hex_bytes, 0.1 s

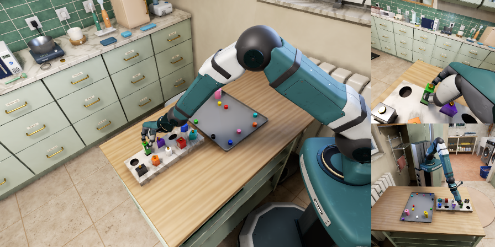R -228 699 575, -37 89 -27, -60 -1 80, 8, tips 17 30 125, 16 63 126, 7 44 67. Base. Camera 1550, -6 72 70, 100 9 0

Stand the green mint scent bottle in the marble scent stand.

7F67FC81D800800800FFF800800800800800800800800800800800800
